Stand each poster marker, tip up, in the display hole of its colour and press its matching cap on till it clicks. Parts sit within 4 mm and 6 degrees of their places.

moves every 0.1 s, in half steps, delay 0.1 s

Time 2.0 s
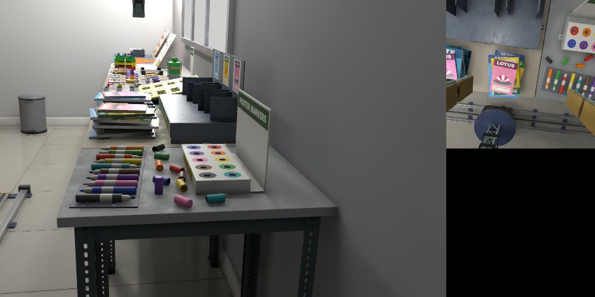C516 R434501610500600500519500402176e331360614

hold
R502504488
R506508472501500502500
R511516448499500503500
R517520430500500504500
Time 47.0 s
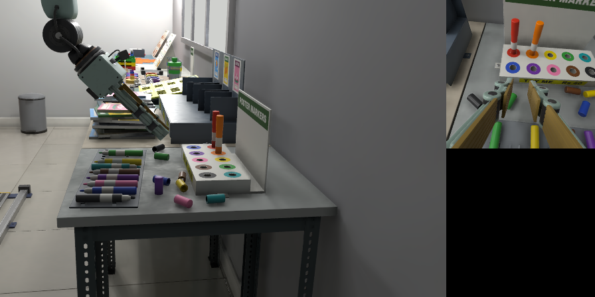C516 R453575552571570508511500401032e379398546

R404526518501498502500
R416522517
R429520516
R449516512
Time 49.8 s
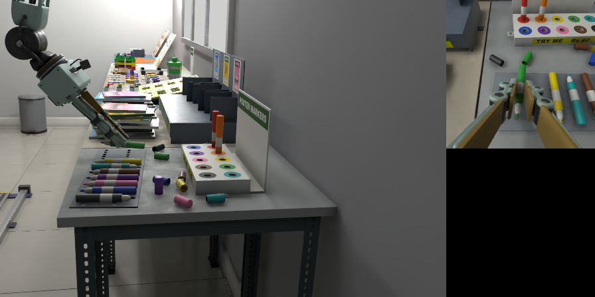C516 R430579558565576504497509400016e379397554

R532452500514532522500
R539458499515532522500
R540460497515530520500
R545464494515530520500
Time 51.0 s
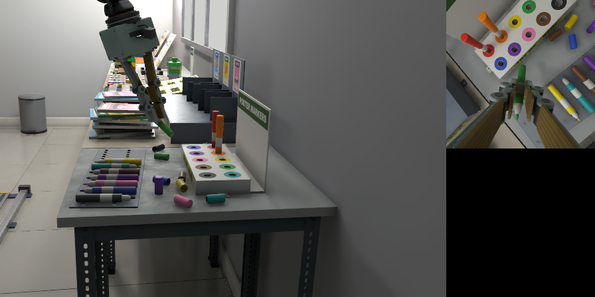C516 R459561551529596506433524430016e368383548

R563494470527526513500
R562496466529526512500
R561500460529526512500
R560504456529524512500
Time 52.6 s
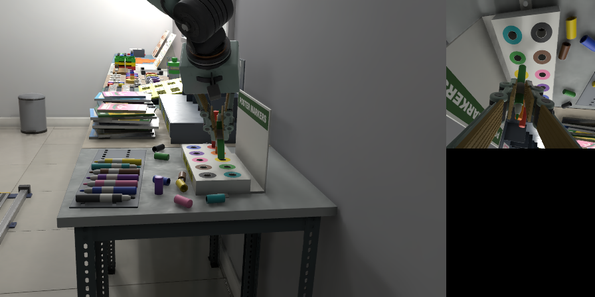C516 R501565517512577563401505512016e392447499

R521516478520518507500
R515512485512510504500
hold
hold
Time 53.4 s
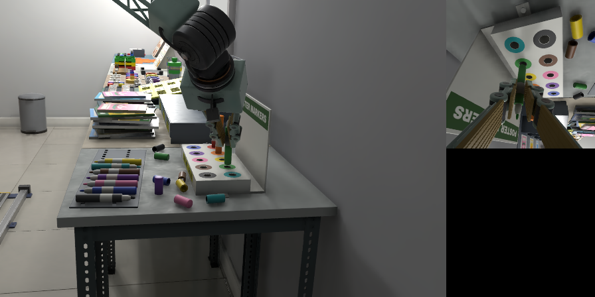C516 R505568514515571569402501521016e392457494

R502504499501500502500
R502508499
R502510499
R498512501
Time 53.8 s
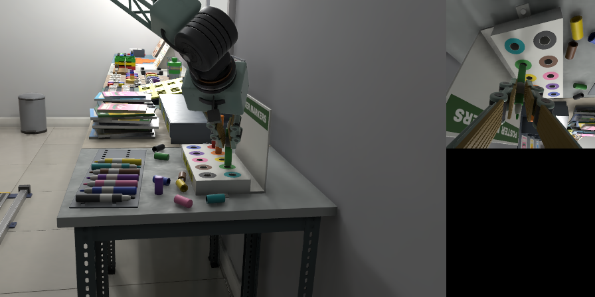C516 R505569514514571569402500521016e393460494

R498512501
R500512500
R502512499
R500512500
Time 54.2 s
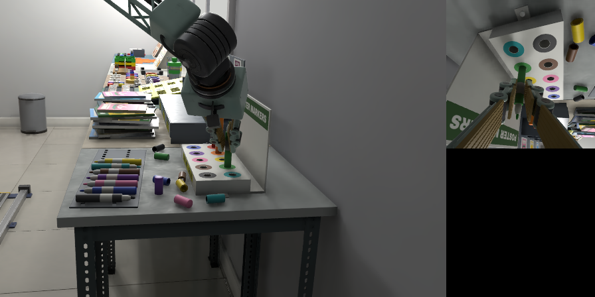C516 R505572514514571569402500521016e393462494

R500512500
R500512500
R500512500
R500512500
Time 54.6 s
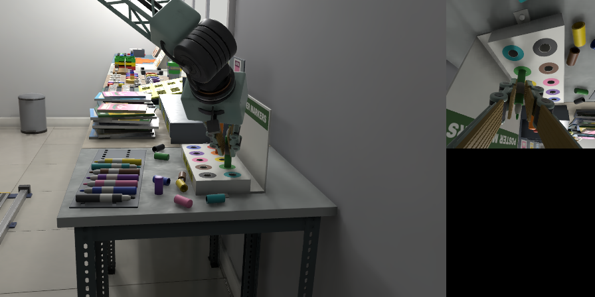C516 R505574514515571569402500521016e393463494

R500512500
R500512500
R500512500
R499508498
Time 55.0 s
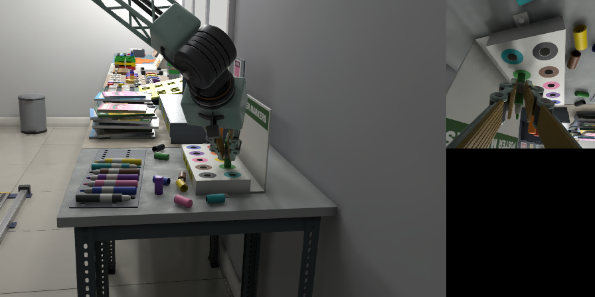C516 R505577514515571569402500521016e393465494

hold
R500500500
hold
R500500500500500500515
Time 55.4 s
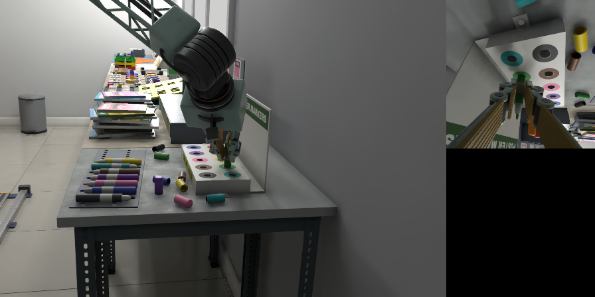C516 R505577514515571569402500521016e393465493

R500500500
hold
hold
hold
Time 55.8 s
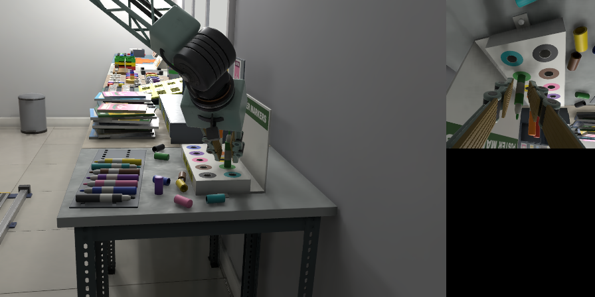C516 R505577514515570569402500521032e393465494

R499500487497496497500
R497498473491488495500
R490494465485480491500
R481494469483472490500
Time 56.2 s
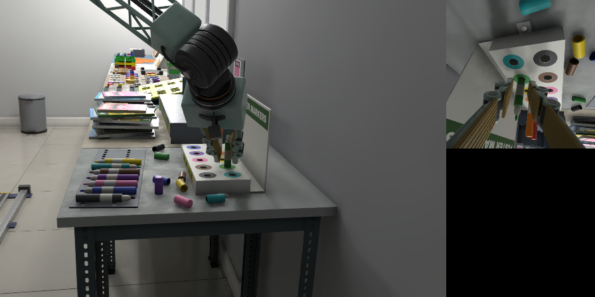C516 R504577509512574566401504513032e393466493

R470490480483468490500
R466494490482466492500
R460496508482464492500
R456496520482462494500
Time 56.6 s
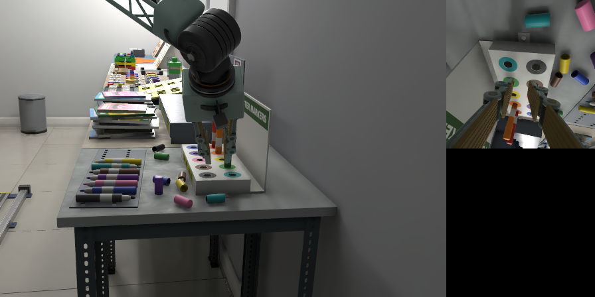C516 R497575507503580559401513489032e393460495

R451498533483462496500
R450498542483462496500
R449498554483460496500
R449500560483460496500
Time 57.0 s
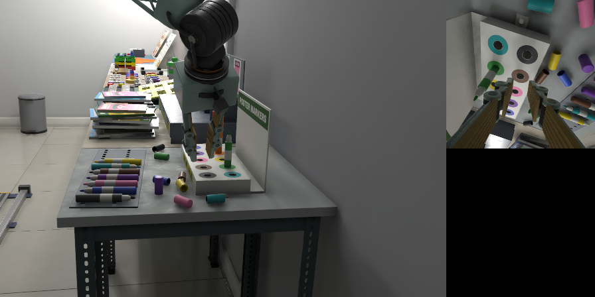C516 R487575515493586550409515462032e393447504

R450504566481462497500
R451504570482462499500
R452504572484460498500
R454508573484460498500
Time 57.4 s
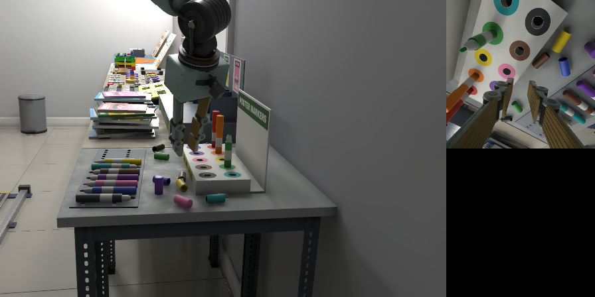C516 R477577529485592537423513437032e393434519

R454508573483462496500
R458508571485462495500
R460510566486462497500
R465510562486462497500
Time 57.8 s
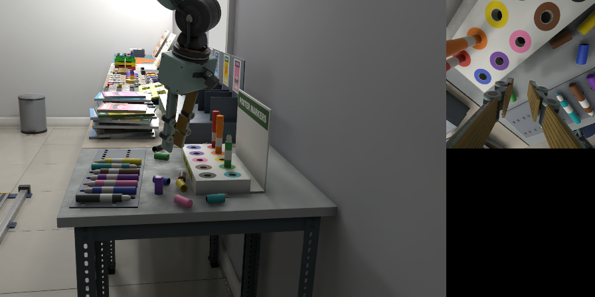C516 R468578543481596523444508418032e392424535

R469512556486464497500
R475512549486466497500
R481514538488472496500
R484516528493480499500
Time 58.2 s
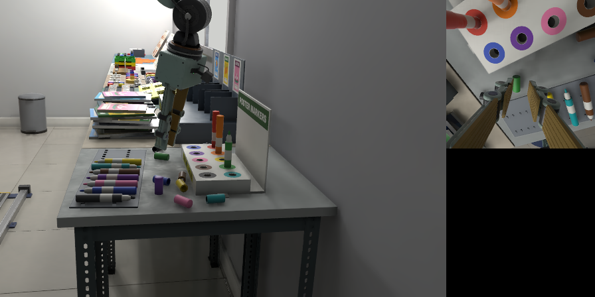C516 R462581553480598509465501406032e391420548

R491510515497490499500
R496504506
R501500502500500500500
hold
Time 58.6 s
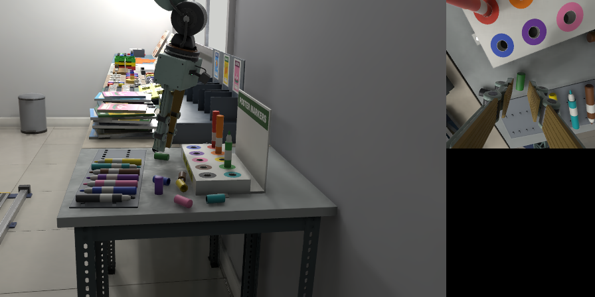C516 R461583555480598506470500405032e391419551

hold
hold
R500516500500496500500
R498530501500492500500
R498536501
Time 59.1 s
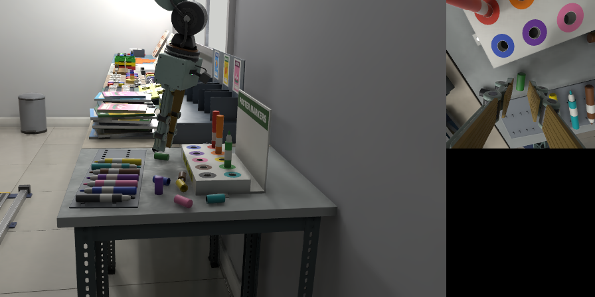C516 R461583555480598506471500404032e391420551

R500530500
R502518499
R500512500500498500500
hold
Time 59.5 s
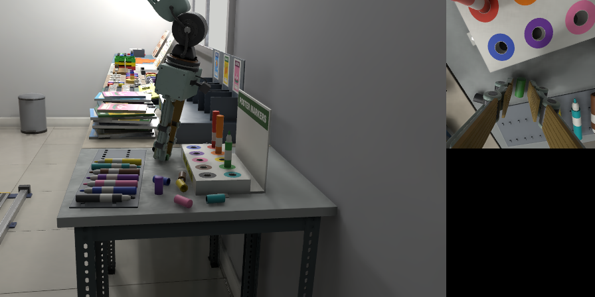C516 R461590556480598506473500404032e393425551

hold
hold
R500500500500502500468
R500500500
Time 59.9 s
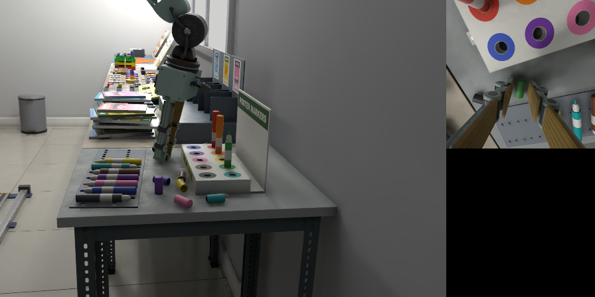C516 R461590556480598506473500404032e393425551

R500500500500500500500
hold
hold
hold
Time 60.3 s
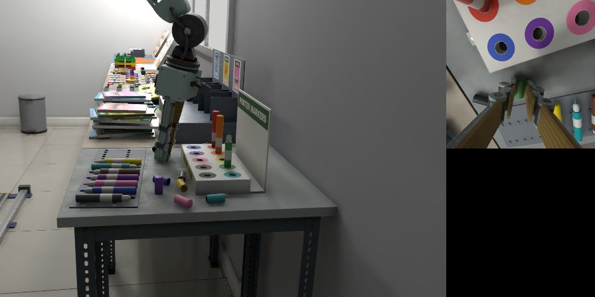C516 R461590556480598506473500404018e393425551

R500496500499500498500
R503480497499498492500
R507462495499498481500
R515442489497498471500
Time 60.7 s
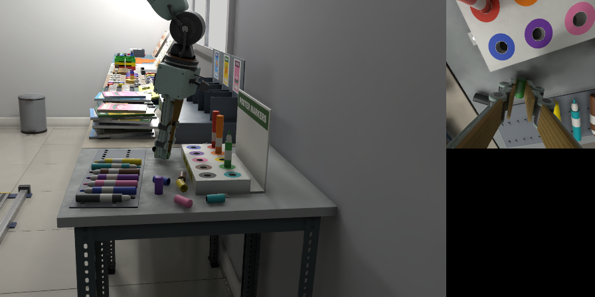C516 R462587555486599505474501403018e391419551

R521436483495496463500
R526436479495496461500
R529440475495496461500
R533446471495496461500
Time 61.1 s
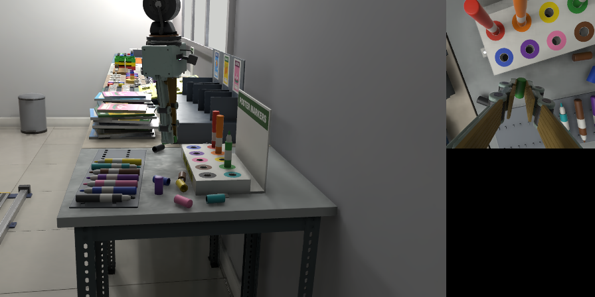C516 R467574551513599502478505403018e380399550

R536452468494496459500
R537458465494498459500
R539462464494498459500
R541464463494498459500
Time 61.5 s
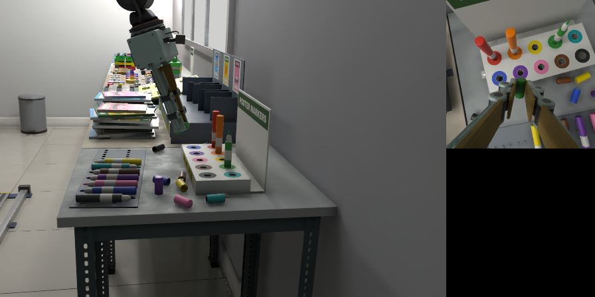C516 R475565544541591499482507402018e374390547

R540468462492498460500
R541474459492498460500
R541478459491498458500
R540480462491498458500
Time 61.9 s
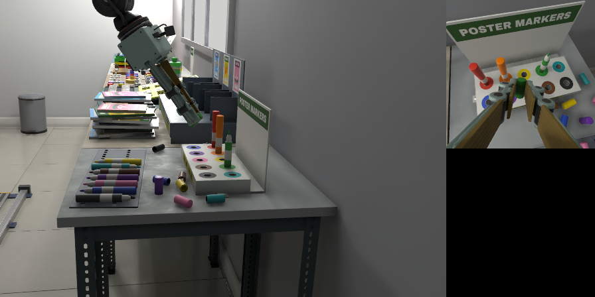C516 R483558536564577496485507401018e373390543

R540484462491500458500
R541490463491500458500
R539492464491500456500
R537496465491500456500
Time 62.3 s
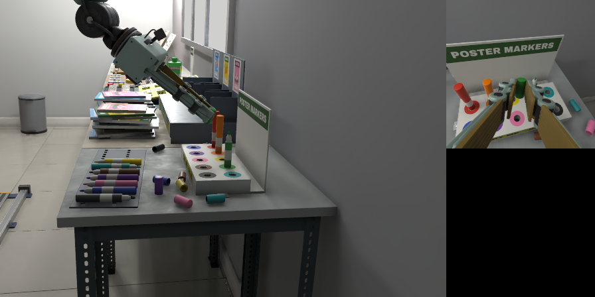C516 R491555528583555492488504401018e379398539

R536500468491500456500
R533508471491500458500
R531510474490500461500
R527514476493500468500
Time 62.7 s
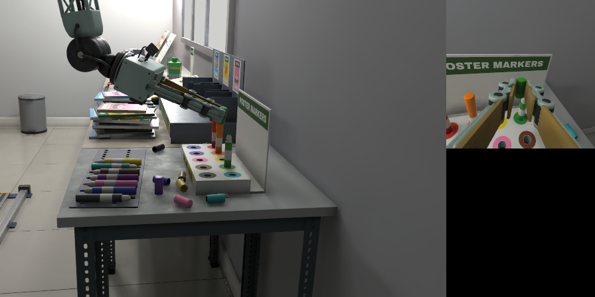C516 R498555522595531490489501401018e388415534

R520516481495500478500
R511514489
hold
hold
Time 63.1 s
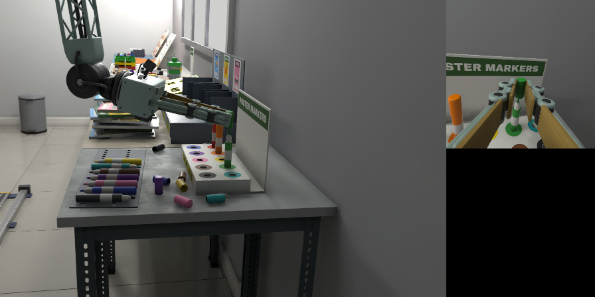C516 R501557520597521489489500401018e392424532

hold
R500502500500500500500
R500500500
R501506502
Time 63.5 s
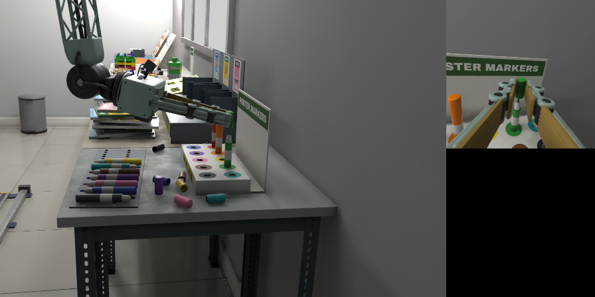C516 R501557520597521489489500401018e392424532

R501516502
R501524502
R500528500
R500528500
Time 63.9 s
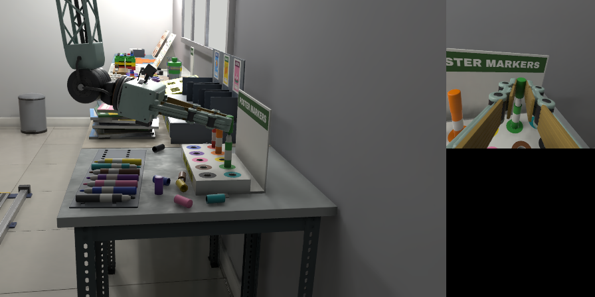C516 R501561520597521489489500401018e393428532

R500526500
R500524500
R500520500
R500514500
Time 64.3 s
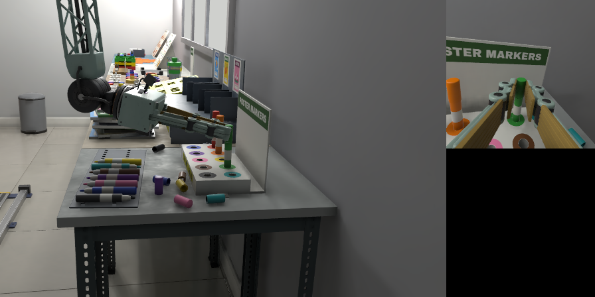C516 R501566520597520489489500401018e395432532

R500514500
hold
hold
hold
R500508500501500502510
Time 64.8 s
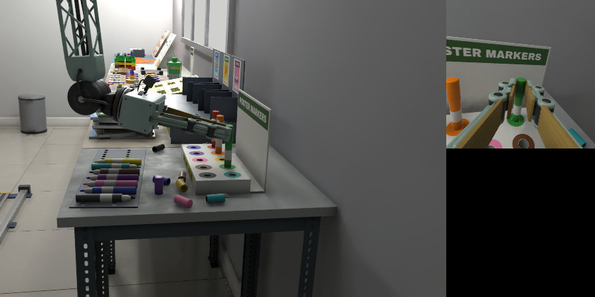C516 R501566520597519489489500401018e395434532

R500504500501500502513
R500502500
R500496500499500503500
hold
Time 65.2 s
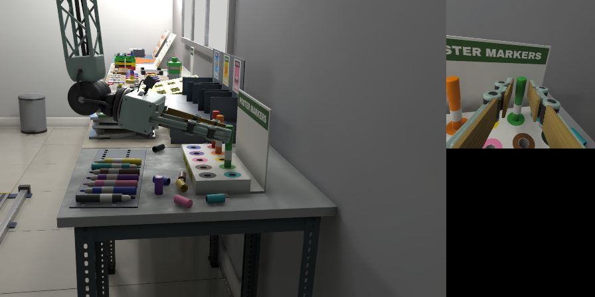C516 R501566520597520489489500401032e395433532

R496500502
R480504499500496504500
R458508498499492509500
R436510486502490514500
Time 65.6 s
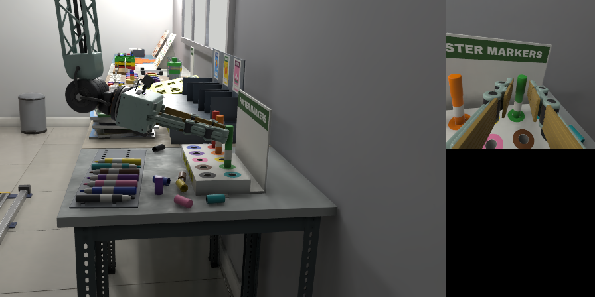C516 R497567520597524491491499400032e394431530

R420518475501488519500
R409522458500488522500
R402524447500490526500
R401524439501490528500
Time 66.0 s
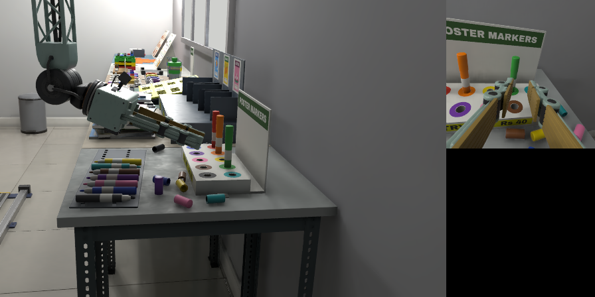C516 R479571512593537497498498400032e388422517

R402524437501490528500
R403526434501490528500
R404526436501490528500
R403524434501490528500
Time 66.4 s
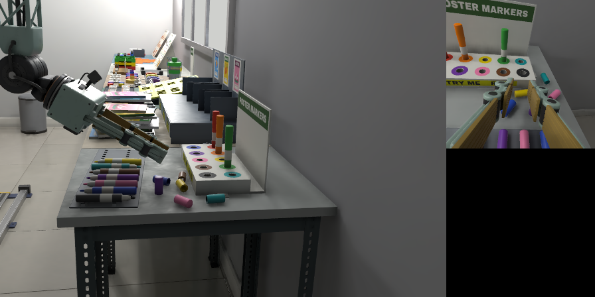C516 R461575501586551502504498400032e381415504

R405524433501490528500
R413522441500492526500
R426518451501494523500
R449512465499494520500
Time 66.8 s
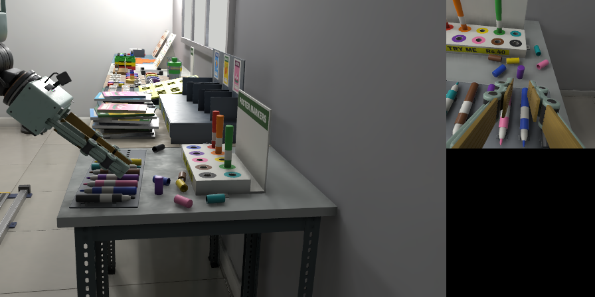C516 R441580487575566507510500400032e368407486

R466510475500496515500
R484506487
R496502495500500504500
R500500500
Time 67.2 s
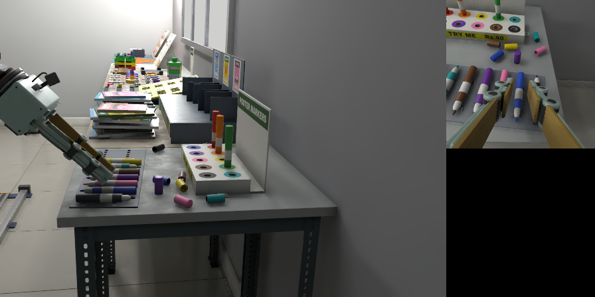C516 R436581484571570509512500401032e365405483

hold
R500500500
R501514502
R501528502500498500500
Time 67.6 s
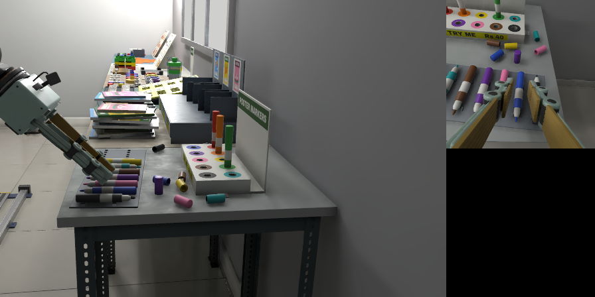C516 R437582484570571509512500401032e366405483

R500534500
R499530498
R498520501
R500510500
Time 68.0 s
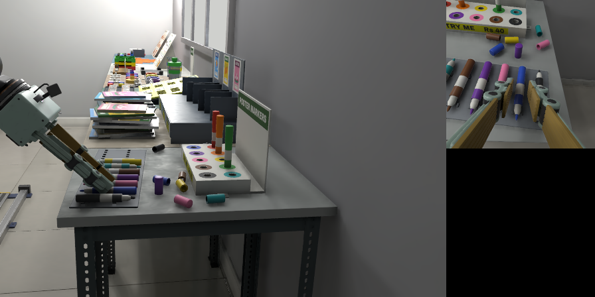C516 R437588484570571509513500401032e368411481

hold
hold
R500502500500500500468
hold
hold
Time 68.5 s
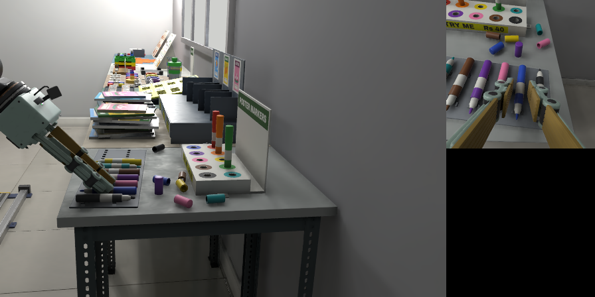C516 R437589484570571509513500401032e369411481

hold
hold
hold
R501488502496498502500
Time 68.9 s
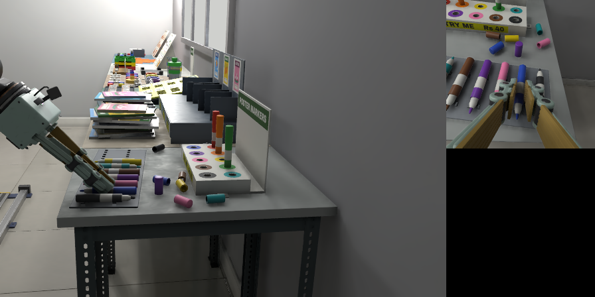C516 R437589484570571509513500401016e369411481

R504470505492492501500
R506454510486484504500
R512448514482478508500
R515450522479476511500
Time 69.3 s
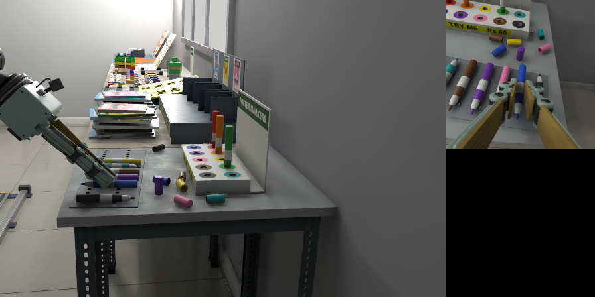C516 R438582486569572509521493402016e366402486

R519452525475474513500
R523454529473474513500
R525460535474474515500
R526464541474474515500
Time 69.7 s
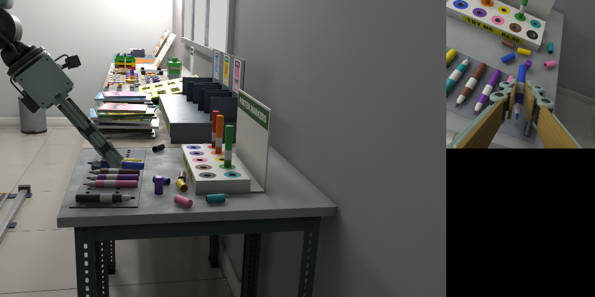C516 R442572491560579508540479411016e363390499

R528468542474474515500
R529472544474474515500
R532476547474474515500
R534480551473474513500
